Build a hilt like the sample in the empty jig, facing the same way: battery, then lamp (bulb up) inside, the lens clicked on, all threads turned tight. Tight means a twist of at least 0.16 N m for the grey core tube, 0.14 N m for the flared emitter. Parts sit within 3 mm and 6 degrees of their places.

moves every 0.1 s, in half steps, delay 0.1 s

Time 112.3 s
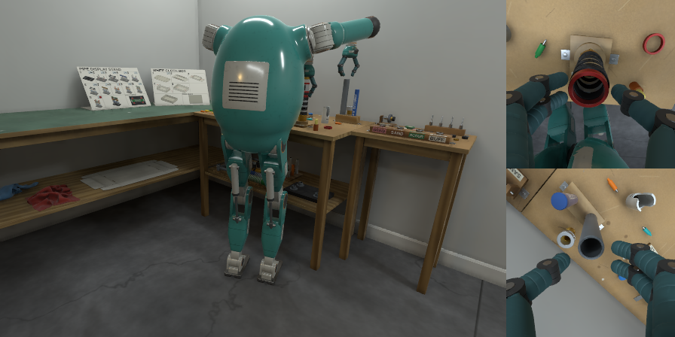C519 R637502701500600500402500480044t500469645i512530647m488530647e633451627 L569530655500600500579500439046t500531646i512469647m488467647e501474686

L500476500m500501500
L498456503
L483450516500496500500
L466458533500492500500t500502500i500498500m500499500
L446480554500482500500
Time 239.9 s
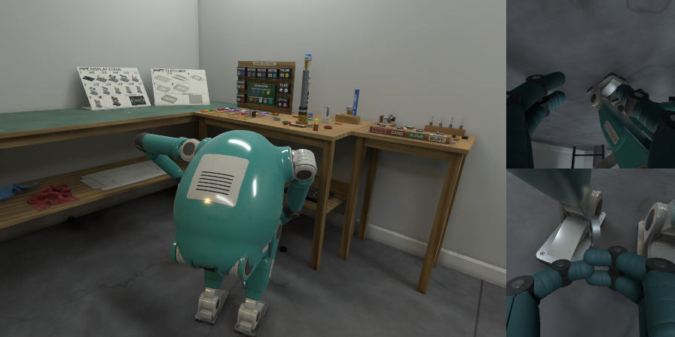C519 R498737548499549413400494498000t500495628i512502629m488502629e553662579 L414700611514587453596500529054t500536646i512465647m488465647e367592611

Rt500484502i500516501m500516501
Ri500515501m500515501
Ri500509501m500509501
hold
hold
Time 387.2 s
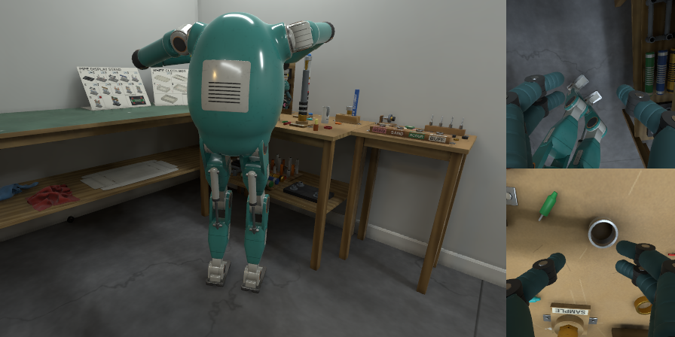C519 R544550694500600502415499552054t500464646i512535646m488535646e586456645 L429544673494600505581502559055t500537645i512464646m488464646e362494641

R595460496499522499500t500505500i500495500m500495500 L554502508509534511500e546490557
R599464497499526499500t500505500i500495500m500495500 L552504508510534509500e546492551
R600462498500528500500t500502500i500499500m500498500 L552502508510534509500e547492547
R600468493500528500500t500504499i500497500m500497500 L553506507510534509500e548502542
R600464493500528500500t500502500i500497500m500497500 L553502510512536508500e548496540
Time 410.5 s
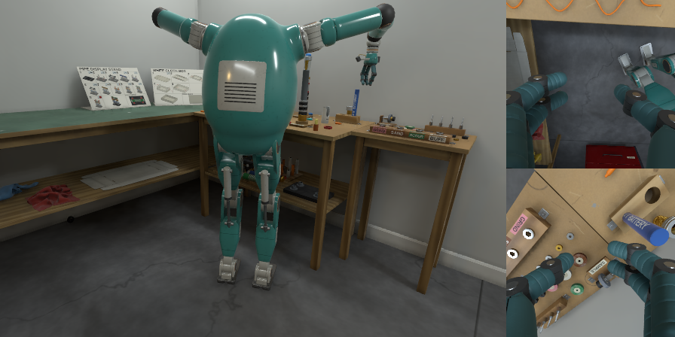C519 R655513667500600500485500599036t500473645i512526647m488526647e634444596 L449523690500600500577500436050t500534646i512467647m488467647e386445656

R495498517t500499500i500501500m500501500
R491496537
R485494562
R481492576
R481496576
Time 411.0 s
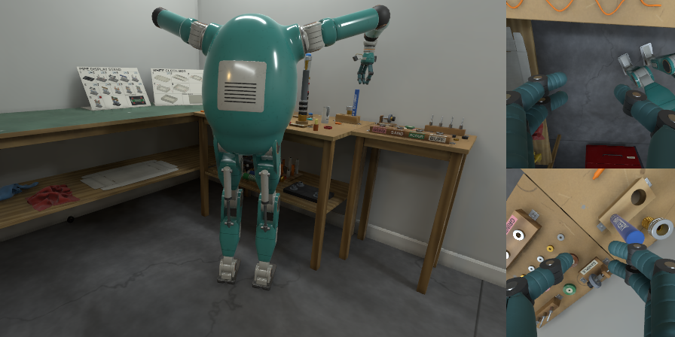C519 R653512677500600500485500599038t500472645i512527647m488527647e632444603 L449523690500600500577500437050t500534646i512467647m488467647e386445656

R483504565
R490516539
R497524519
R500518506
hold
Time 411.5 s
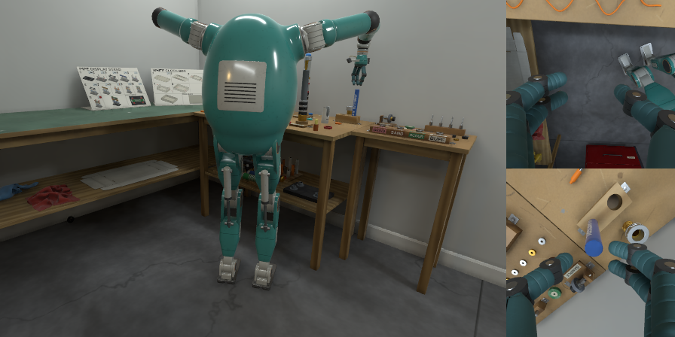C519 R650515688500600500485500599038t500472645i512527647m488527647e628447617 L449523690500600500577500436050t500534646i512467647m488467647e386445656

hold
hold
R500510500
R501522501e498502506
R501528501
R500526500
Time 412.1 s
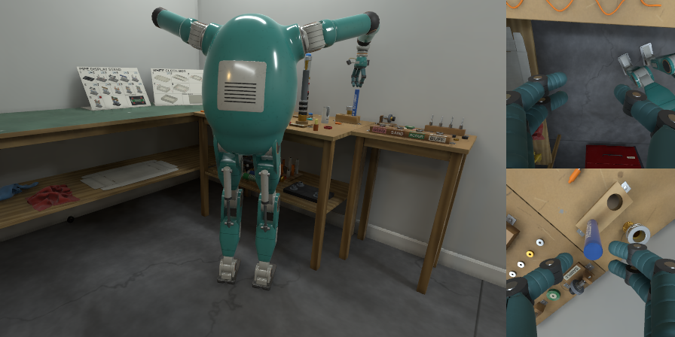C519 R650517688500600500485500599038t500472645i512527647m488527647e628448618 L449523690500600500577500437050t500534646i512467647m488467647e386445656

R499524499
R500520500
R500512500
hold
hold
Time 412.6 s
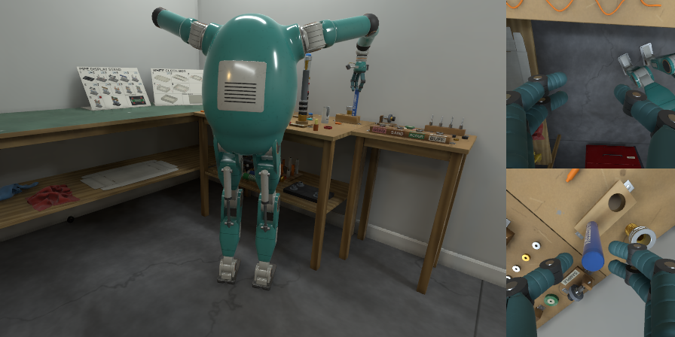C519 R650523689500600500485500599038t500472645i512527647m488527647e628450619 L449523690500600500577500436050t500534646i512467647m488467647e386445656

Rt500504500i500496500m500496500
Ri500495500m500495500
Rt500504500i500495500m500495500
Rt500504500i500495500m500495500
Rt500504500i500495500m500495500
Rt500504500i500495500m500495500
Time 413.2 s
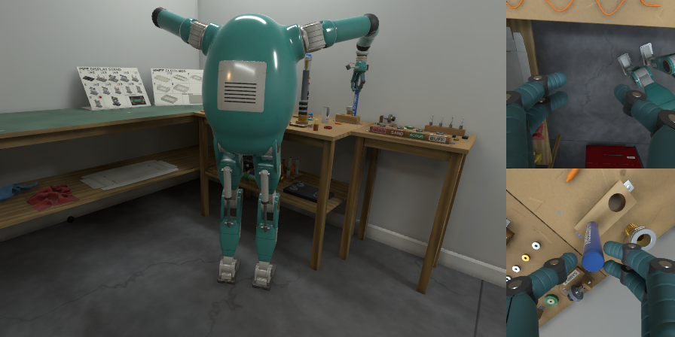C519 R650523689500600500485500599026t500478645i512521647m488521647e628450619 L449523690500600500577500436050t500534646i512467647m488467647e386445656

Rt500504500i500495500m500495500
Rt500504500i500495500m500495500
Rt500504500i500495500m500498500
Rt500499500i500495500m500500499
Rt500504498i500497498m500495498
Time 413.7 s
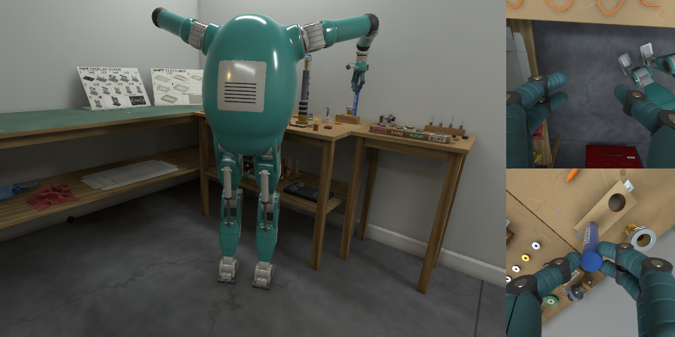C519 R650523689500600500485500599017t500482646i512515647m488517647e628450619 L449523690500600500577500436050t500534646i512467647m488467647e386445656

Rt500515494i500490496m500487495
Rt500520491i500488494m500484494
Rt500519492i500488495
R500496500
R500480500
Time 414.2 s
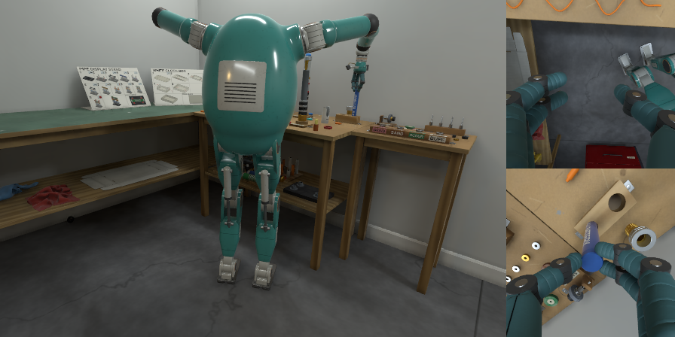C519 R650523689500600500485500599014t500484645i512512646m488516646e628450619 L449523690500600500577500436050t500534646i512467647m488467647e386445656

R500460500
R500448500
R499446501
R499450499t500519491i500487494m500482493
R495456493t500522489i500485493m500480492
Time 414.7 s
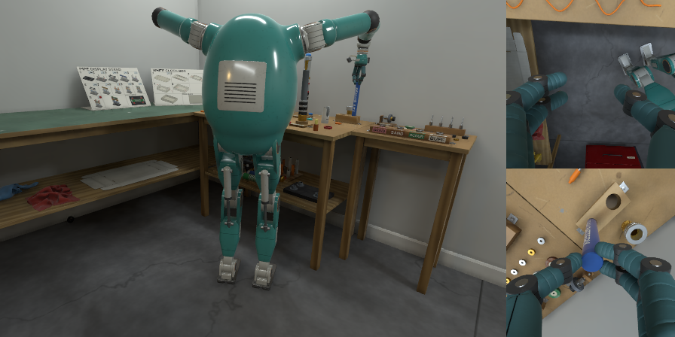C519 R650512689500600500485500599014t500484645i512512646m488516646e627447618 L449523690500600500577500436050t500534646i512467647m488467647e386445656

R487466472t500524488i500483492m500478491
R476474449e518472441
R463474424
R456470411
R453466405499500501500
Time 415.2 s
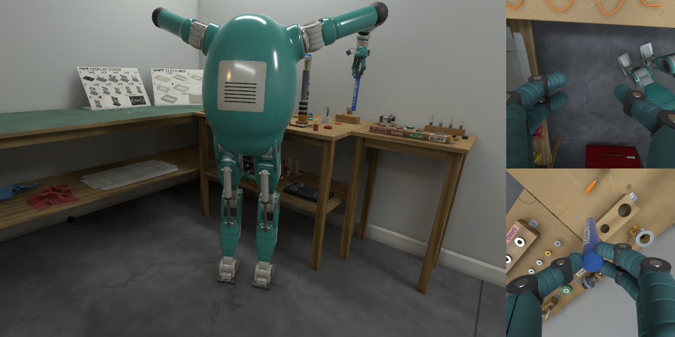C519 R644504676500600501485500599013t500484644i512512645m488516646e631441605 L449523690500600500577500436050t500534646i512467647m488467647e386445656

R450468405
R450468405
R453468405
R453466405
R455468409
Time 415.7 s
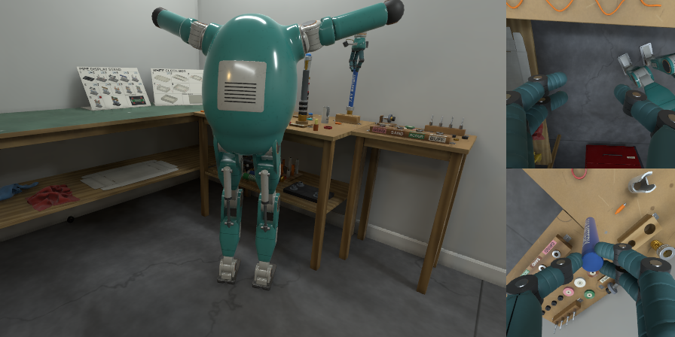C519 R631495651501600501485499599013t500484644i512512645m488516647e635442578 L449523690500600500577500437050t500534646i512467647m488467647e386445656

R465474428
R476482452
R487490475
R495496493
hold
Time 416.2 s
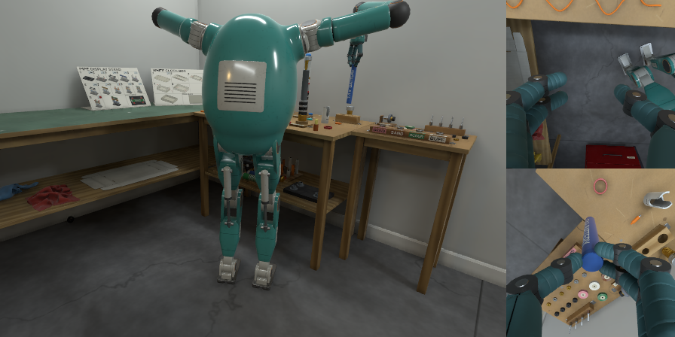C519 R624490637500600500485500599013t500484644i512512645m488516647e635447564 L449523690500600500577500437050t500534646i512467647m488467647e386445656

hold
hold
B500502503
B500505508
B501508515
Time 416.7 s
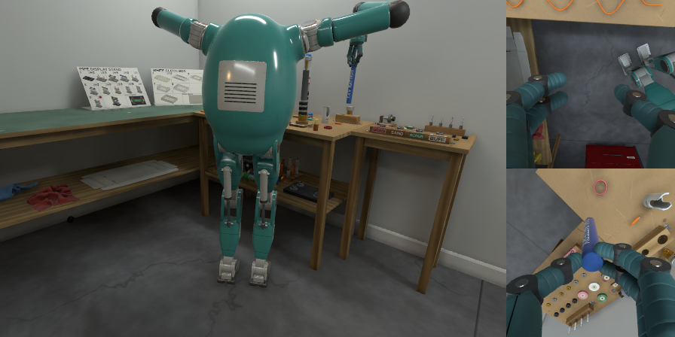C519 R624491637500600500485500599013t500484644i512512645m488516647e634447565 L448523689500600500578500437050t500534646i512467647m488467647e385445656

B501511521
B501514527
B501517533
B501520538
B501523544
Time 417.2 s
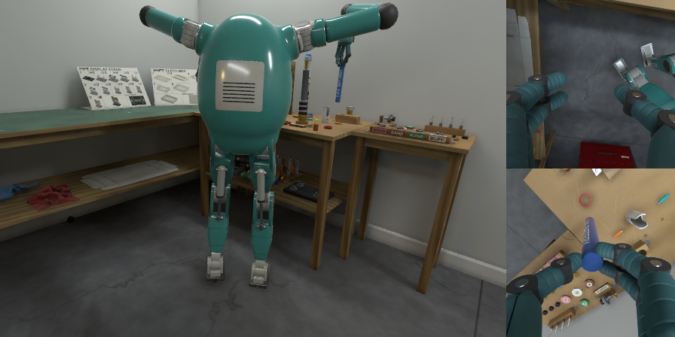C519 R611491651500600500475500597013t500484644i512512645m488516647e630447578 L431523686500600500583500445050t500534646i512467647m488467647e374445647

B501525548
B501527553
B501530557
B501532561
B501534565
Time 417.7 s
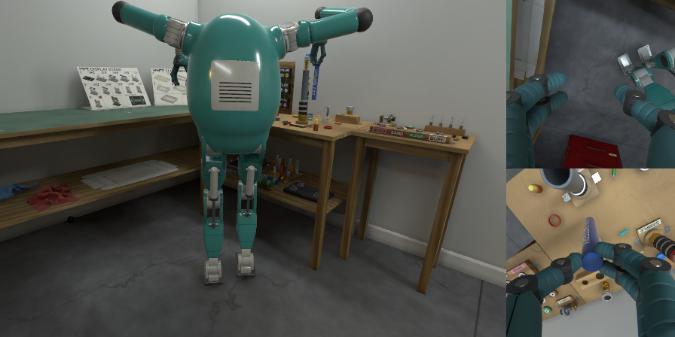C519 R582491674500600500457500590013t500484644i512512645m488516647e615447605 L399523673500600500592500462050t500534646i512467647m488467647e351445625

B501536569
B501537571
B501538573
B501539575
B501540576
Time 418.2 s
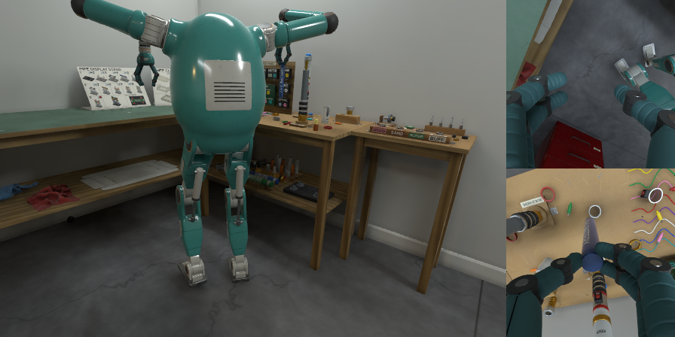C519 R536490695500600500435500576013t500484644i512512645m488516647e587447636 L360523647500600500599500487050t500534646i512467647m488467647e326445589

Ri500484493m500478490 B501540577
B501540577
B501540577
B500540576
B500539575
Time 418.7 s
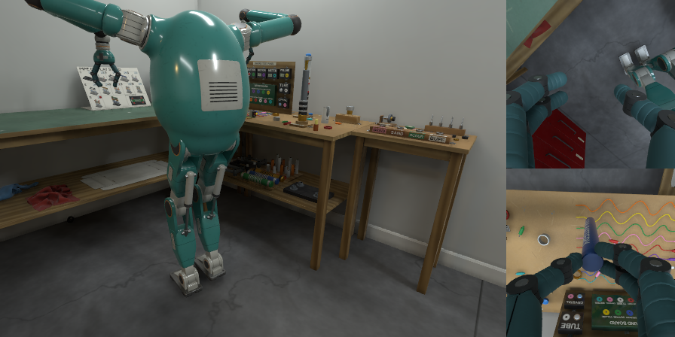C519 R483490704500600500416500555013t500484644i512512645m488516647e548447662 L327523608500600500599500516050t500534646i512467647m488467647e311445543

B501539574
B501537570
B501535567
B501533564
B501532561
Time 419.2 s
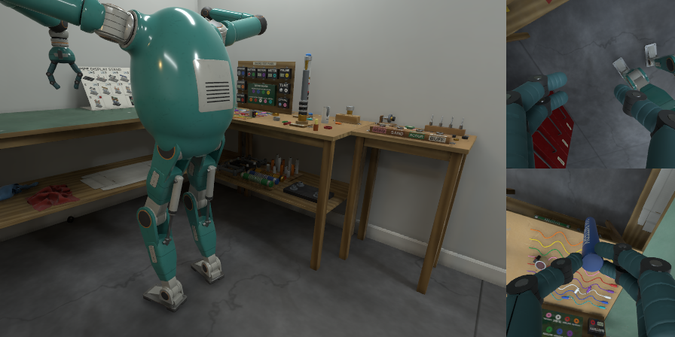C519 R432490698500600500405500531013t500484644i512512645m488516647e505447675 L307523565500600500591500541050t500534646i512467647m488467647e309445497

B501530557
B501527553
B501525548
B502523544
B502520537
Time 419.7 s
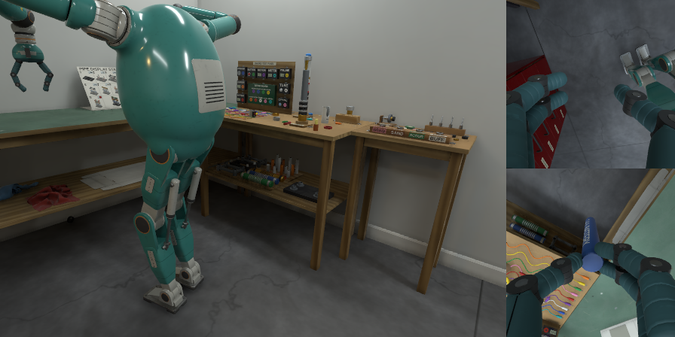C519 R396490685500600500401500511013t500484644i512512645m488516647e471447677 L300523529500600500581500558050t500534646i512467647m488467647e316445462

B501517532
B500514526
B501510520
B501507515
B500504509
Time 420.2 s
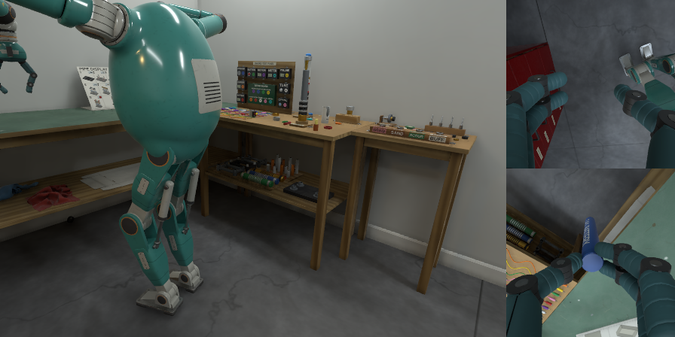C519 R379490676500600500400500501013t500484644i512512645m488516647e453447675 L300523511500600500575500566050t500534646i512467647m488467647e323445444

hold
hold
hold
hold
hold
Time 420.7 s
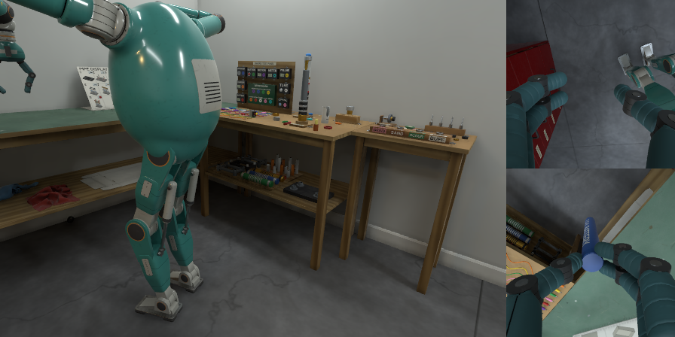C519 R378490675500600500400500500013t500484644i512512645m488516647e451447675 L300523509500600500574500567050t500534646i512467647m488467647e324445442

hold
hold
E500501
E513515
E538542
E567574
